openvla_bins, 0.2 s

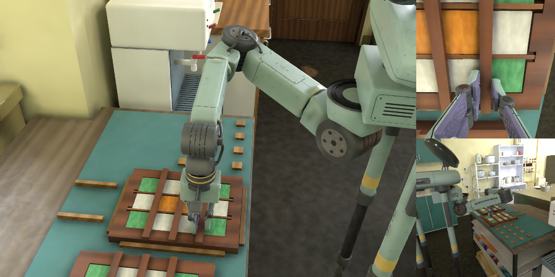R -16 198 976, 0 80 61, 99 7 -9, 15. Base. Camera 1557, 0 -80 -60

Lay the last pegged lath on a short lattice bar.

128 128 128 128 128 128 64 128 128 128
